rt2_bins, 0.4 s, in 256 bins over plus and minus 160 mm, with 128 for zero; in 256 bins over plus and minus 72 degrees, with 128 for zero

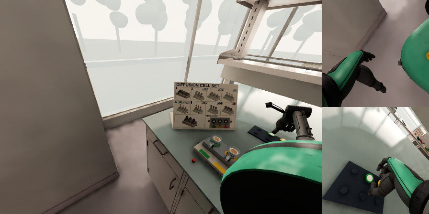R 139 -914 897, 0 0 -100, -1 -100 0, 25, tips 16 19 106, 16 75 108, 6 43 74, -10 40 66, -21 39 59. L 131 312 419, -13 16 -98, -99 7 14, 96, tips 15 12 123, 21 -106 124, 4 -106 125, -13 -107 122, -28 -104 102. Base. Head -32 28. Camera 121 -48 1344, 70 -47 -54, -53 -85 5

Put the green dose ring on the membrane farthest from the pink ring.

0 130 128 120 128 127 128 189 128 128 128 128 128 128 128 128 128 128 128 128 128 128 128 128 128 128 128 128 128 0 128 128 128 128 128 128 128 128 128 128 128 128 128 128 128 128 128 128 128 128
